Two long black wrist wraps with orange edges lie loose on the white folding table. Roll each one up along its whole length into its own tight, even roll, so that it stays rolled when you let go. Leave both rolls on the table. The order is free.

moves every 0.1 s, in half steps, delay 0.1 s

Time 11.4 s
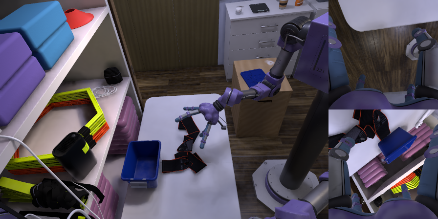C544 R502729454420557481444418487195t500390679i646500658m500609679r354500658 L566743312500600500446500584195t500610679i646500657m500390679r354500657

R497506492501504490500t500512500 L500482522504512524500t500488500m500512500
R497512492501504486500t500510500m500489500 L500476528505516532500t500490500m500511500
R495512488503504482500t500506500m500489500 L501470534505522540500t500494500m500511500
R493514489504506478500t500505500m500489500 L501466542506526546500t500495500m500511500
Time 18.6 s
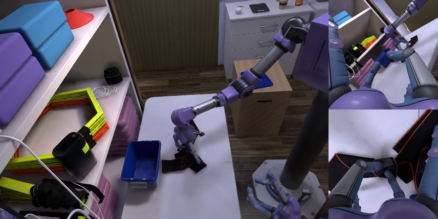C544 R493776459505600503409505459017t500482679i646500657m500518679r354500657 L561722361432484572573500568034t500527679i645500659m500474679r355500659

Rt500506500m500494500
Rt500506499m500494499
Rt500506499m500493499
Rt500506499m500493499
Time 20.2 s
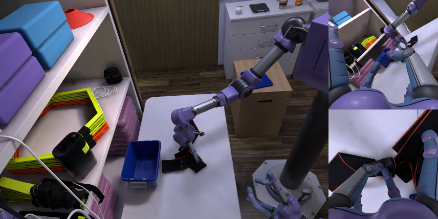C544 R493775459505600503409505459000t500488682i629500669m500506682r371500669 L561722361432484572573500568034t500527679i645500659m500474679r355500659

R500492502i492500504r508500504
R500482504i491500504r509500504
R502466506i493500503r507500503
R502450506
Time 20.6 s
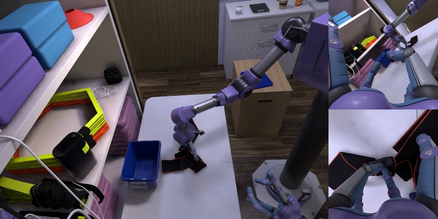C544 R494772459505600503409505459000t500488682i618500675m500506682r382500675 L561722361432484572573500568034t500527679i645500659m500474679r355500659

R501444508
R501446508
R502456506
R502468504
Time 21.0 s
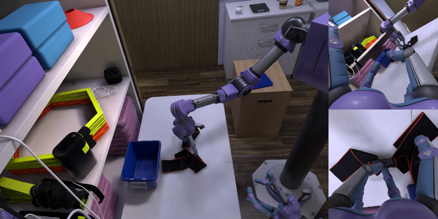C544 R494761461504600502409505459000t500488682i616500677m500506682r384500677 L561722361432484572573500568034t500527679i645500659m500474679r355500659

R500484502
hold
hold
hold
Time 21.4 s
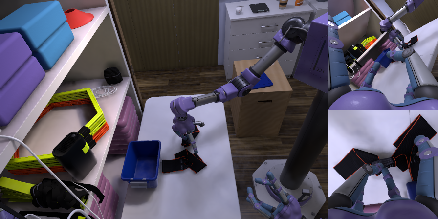C544 R494758461505600503409505459000t500488682i616500677m500506682r384500677 L561722361432484572573500568034t500527679i645500659m500474679r355500659

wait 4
R500492500498500502500
R500480502494498504500
R502462502491494509500
R502444502489490511500
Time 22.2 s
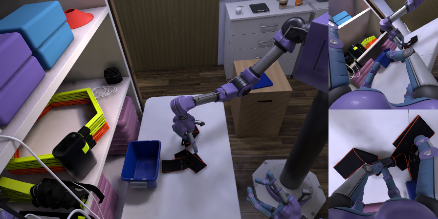C544 R494756461503600501409503458000t500488682i616500677m500506682r384500677 L561722361432484572573500568034t500527679i645500659m500474679r355500659

R500422502485488515500
R500406504483488517500
R502392502481486518500
R500384502481486518500
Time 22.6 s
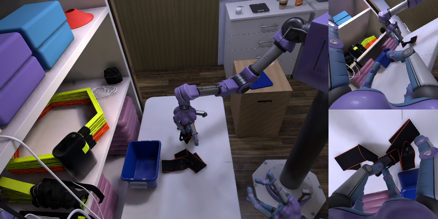C544 R494740461492599491413488452000t500488682i616500677m500507682r384500677 L561722361432484572573500568034t500527679i645500659m500474679r355500659

R500378502481486518500
R500378502481486518500
R502378500481486516500
R504378496481486516500
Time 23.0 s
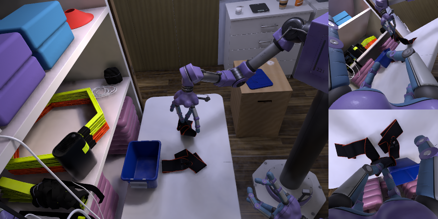C544 R494715461480595476421470446000t500488682i616500677m500507682r384500677 L561722361432484572573500568034t500527679i645500659m500474679r355500659

R507378489481486518500
R511378483481486518500
R514378475481486518500
R519380466481486518500m501462474
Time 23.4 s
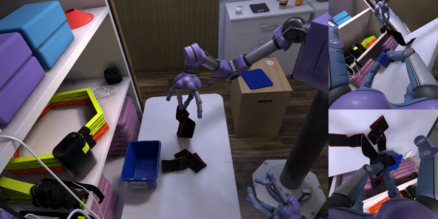C544 R495689459471588462432453443000t500488682i616500677m499507682r384500677 L561722361432484572573500568034t500527679i645500659m500474679r355500659

R525380460481486520500
R528380454479486520500
R532388443479486518500
R535400437481486518500
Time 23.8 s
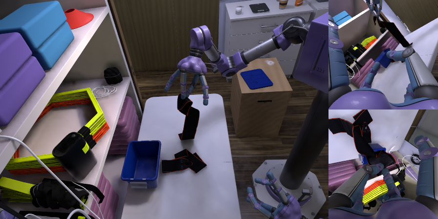C544 R499666451465579449444439444000t500489681i616500677m499507683r384500677 L561722361432484572573500568034t500527679i645500659m500474679r355500659

R541418431481486520500
R546436424481486520500
R548458416481486520500
R549476412481488518500
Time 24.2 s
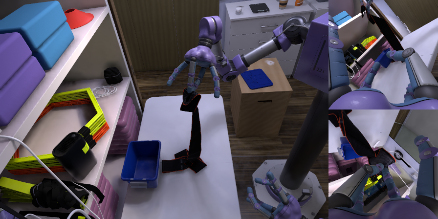C544 R508644435461564434461424449000t500489681i616500677m499507683r384500677 L561722362432484572573500568034t500527679i645500659m500474679r355500659

R550490416481488516500
R548498420485490515500
R542502426489492511500
R539500433492494507500
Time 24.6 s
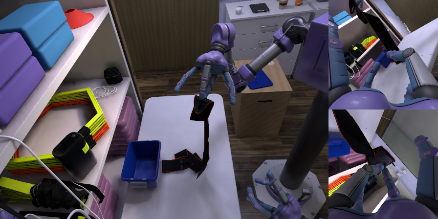C544 R519640417460551424475414456000t500489681i616500677m499508683r384500677 L561722362432484572573500568034t500527679i645500659m500474679r355500659

R534500443
R532500447
R526498454
R521494462
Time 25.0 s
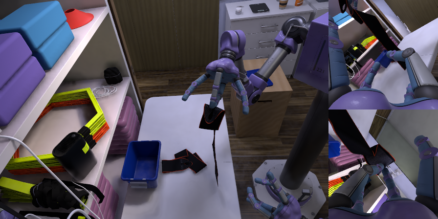C544 R525640405460547421478412458000t500489681i616500677m499508683r384500677 L561722361432484572573500568034t500527679i645500659m500474679r355500659

R516478471
R514458477
R509434485
R505414492
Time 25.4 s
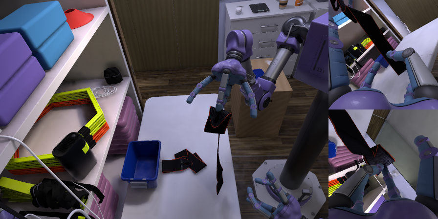C544 R530636397460547421478412458000t500489681i616500677m499508683r384500677 L561722361432484572573500568034t500527679i645500659m500474679r355500659

R502392496
R500374498
R500364500
R500364502
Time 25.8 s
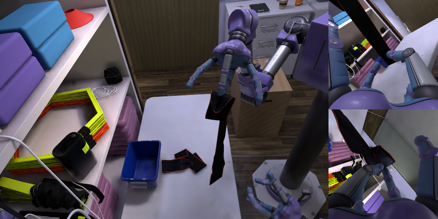C544 R530614395460547421478412458000t500489681i616500677m499508683r384500677 L561722361432484572573500568034t500527679i645500659m500474679r355500659

R500372502
R500382502
R500404502
R500424502
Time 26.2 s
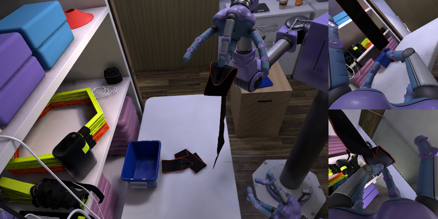C544 R530587395461548421478412458000t500489681i616500677m499508683r384500677 L561722361432485572573500568034t500527679i645500659m500474679r355500659

R500450500
R500470500
R500488500
hold
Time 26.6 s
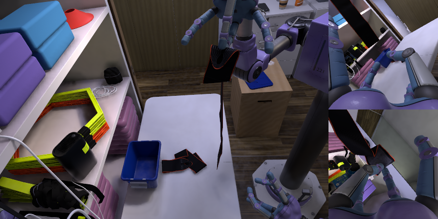C544 R530575396461548421478412458000t500489681i616500677m499508683r384500677 L561722361432484572573500568034t500527679i645500659m500474679r355500659

hold
hold
hold
hold
